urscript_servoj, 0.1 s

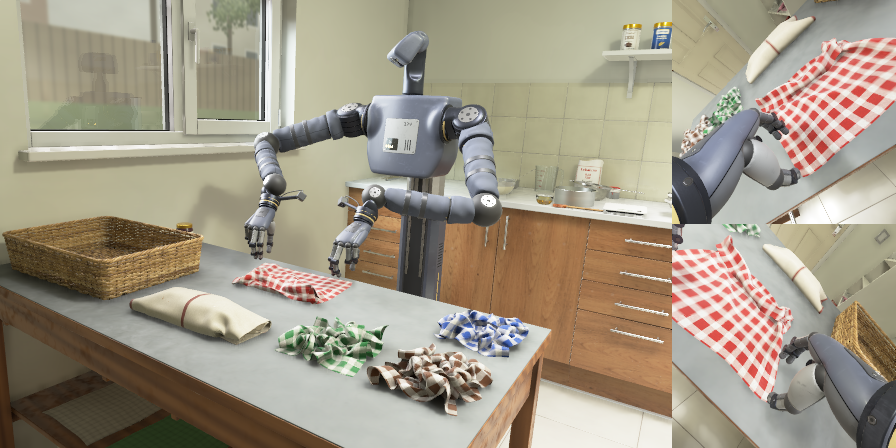R joints 60 55 -89 102 36 -44 53, 542 -223 49, 0 0 -100, 96 27 0, 56, tips 15 11 124, 24 82 126, 7 82 126, -10 40 66, -21 39 60. L joints 39 27 -65 103 15 -77 61, 523 64 50, 0 0 -100, -100 8 0, 56, tips 15 -12 124, 24 -83 125, 6 -83 126, -10 -40 66, -21 -39 60. Torso joints 755. Base. Camera 1664 813 463, -81 -55 -21, -57 82 4
servoj([1.0479, 0.9541, -1.5596, 1.7875, 0.6363, -0.7606, 0.9273]) # right
rq_move(106) # right
set_thumb([0.015, 0.011, 0.124]) # right
set_index([0.024, 0.082, 0.126]) # right
set_middle([0.007, 0.082, 0.126]) # right
set_ring([-0.010, 0.040, 0.066]) # right
set_little([-0.021, 0.039, 0.060]) # right
servoj([0.6799, 0.4683, -1.1279, 1.7949, 0.2554, -1.3418, 1.0561]) # left
rq_move(106) # left
set_thumb([0.015, -0.012, 0.124]) # left
set_index([0.024, -0.083, 0.125]) # left
set_middle([0.006, -0.083, 0.126]) # left
set_ring([-0.010, -0.040, 0.066]) # left
set_little([-0.021, -0.039, 0.060]) # left
set_torso([0.755])
set_base([0.000, 0.000, 0.0000])

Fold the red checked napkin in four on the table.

servoj([1.0286, 0.9462, -1.5337, 1.8034, 0.5867, -0.8260, 1.0209]) # right
set_index([0.023, 0.082, 0.125]) # right
set_middle([0.006, 0.081, 0.125]) # right
set_ring([-0.010, 0.041, 0.066]) # right
servoj([0.6902, 0.4470, -1.1346, 1.7835, 0.2331, -1.3897, 1.1209]) # left
rq_move(105) # left
set_middle([0.005, -0.083, 0.126]) # left
set_base([0.000, 0.000, -0.0003])
